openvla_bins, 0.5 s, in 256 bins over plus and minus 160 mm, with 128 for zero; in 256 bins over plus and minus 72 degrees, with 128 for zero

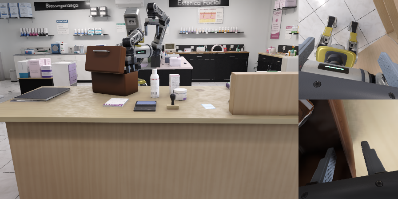R -121 -168 1555, 9 97 22, 47 -24 85, 44. L 22 -534 1891, 1 97 26, -75 18 -64, 110. Camera 1305, -2 -97 -26

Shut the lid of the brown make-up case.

128 131 129 128 128 128 10 128 128 128 128 128 128 255
